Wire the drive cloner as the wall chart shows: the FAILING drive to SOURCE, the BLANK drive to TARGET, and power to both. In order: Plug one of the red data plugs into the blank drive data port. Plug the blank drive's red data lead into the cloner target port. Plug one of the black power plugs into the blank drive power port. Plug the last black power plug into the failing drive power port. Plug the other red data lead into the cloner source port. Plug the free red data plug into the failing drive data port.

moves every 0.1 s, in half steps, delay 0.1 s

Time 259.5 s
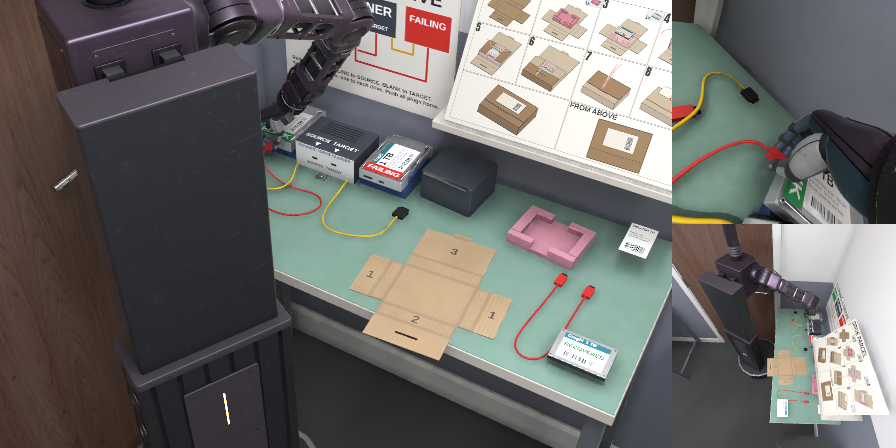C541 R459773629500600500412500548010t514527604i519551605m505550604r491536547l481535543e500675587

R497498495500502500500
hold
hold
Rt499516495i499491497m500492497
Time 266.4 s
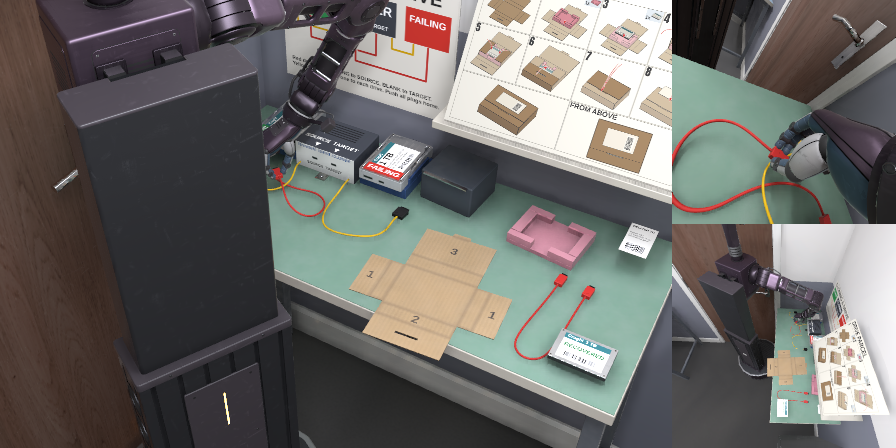C541 R469767597500600500403500475010t514530603i519554605m506553605r492536547l482535543e509664584

R563498509500578500500
R560502511502580499500
R556508513502578499500
R552514514502570499500
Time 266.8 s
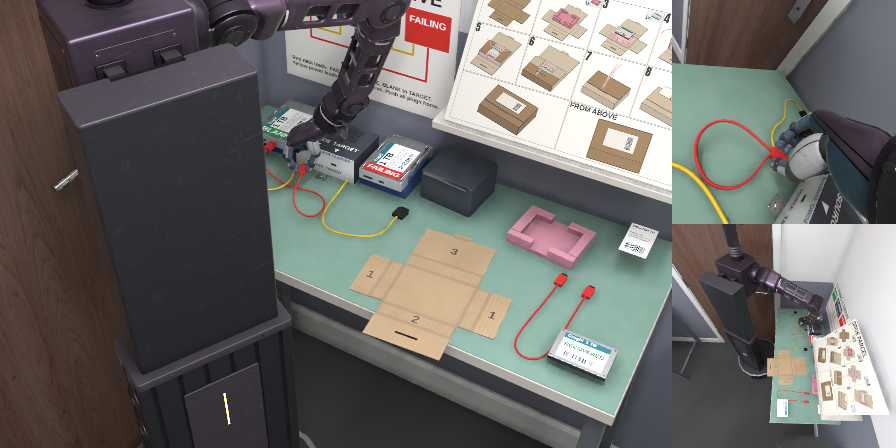C541 R481768599500600500404500528010t514530603i519554605m506553605r492536547l482535543e515661577

R543520514502556499500
R529526513500534500500
R516528511500514500500
R507520508
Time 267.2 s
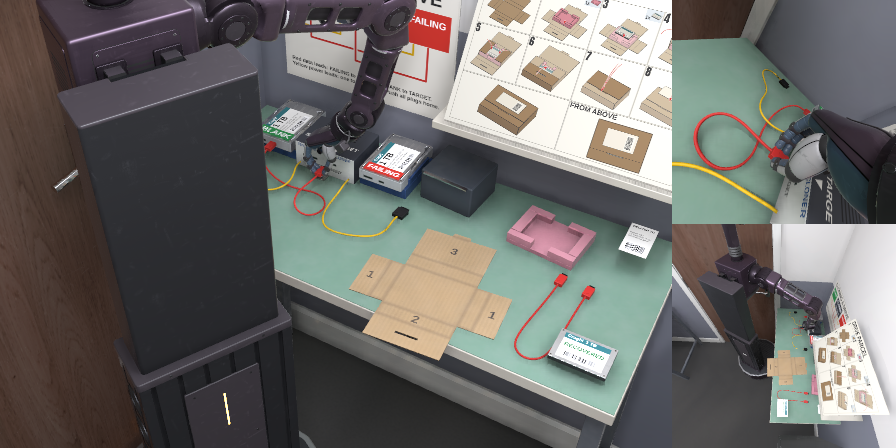C541 R488772602500600500415500552010t514530603i519554605m506553605r492536547l482535543e515665575

hold
hold
hold
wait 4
R504498507503496501500
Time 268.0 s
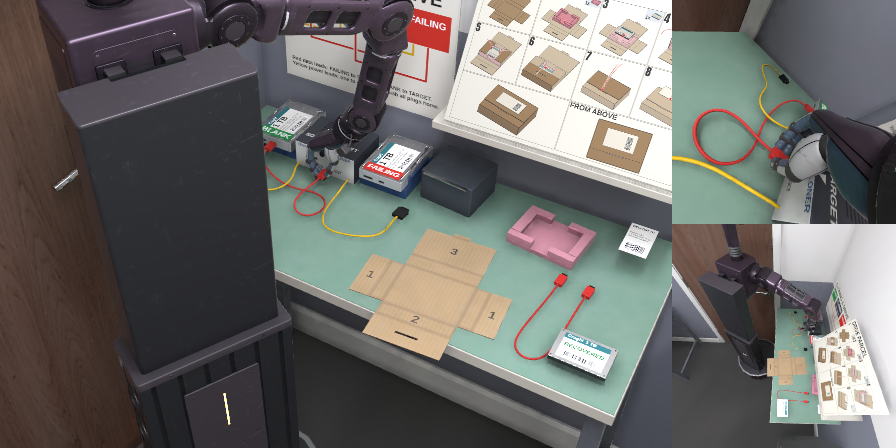C541 R489773603500600500415500552010t514530603i519554605m506553605r492536547l482535543e515666575

R510498513503490501500
R514498515501492502500
R510500513
R506500510500498500500
